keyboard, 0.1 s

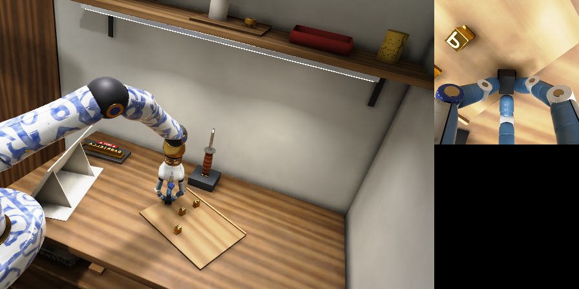R -46 765 912, 0 100 0, -91 0 42, 17, tips 0 -18 146, 14 9 146, -12 7 145. Base. Camera 801, 8 50 86, 99 -17 0

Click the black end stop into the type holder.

> a1 r7 w1 x15
